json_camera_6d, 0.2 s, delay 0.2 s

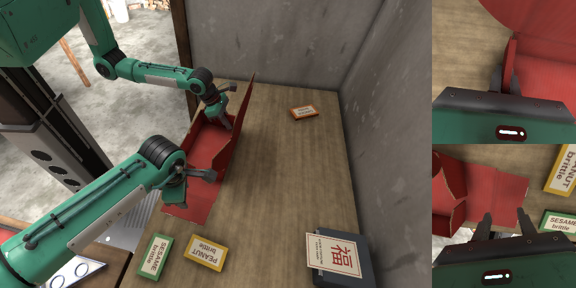R -89 142 600, 9 56 83, 3 83 -56, 50. L 52 -76 842, 50 65 57, -32 75 -58, 10. Base. Camera 633, -3 -63 -78
{"right": {"position": [-0.089, 0.142, 0.600], "rotation": [0.996, -0.070, -0.056, 0.026, 0.827, -0.562], "gripper": 0.050}, "left": {"position": [0.052, -0.076, 0.842], "rotation": [0.805, -0.114, -0.582, -0.316, 0.748, -0.584], "gripper": 0.010}, "base": [0.000, 0.000, 0.000]}

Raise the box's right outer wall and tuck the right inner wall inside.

{"right": {"position": [-0.096, 0.190, 0.622], "rotation": [0.950, 0.210, -0.232, -0.302, 0.811, -0.501], "gripper": 0.050}, "left": {"position": [0.052, -0.071, 0.848], "rotation": [0.797, -0.125, -0.591, -0.316, 0.748, -0.584], "gripper": 0.010}, "base": [0.000, 0.000, 0.000]}
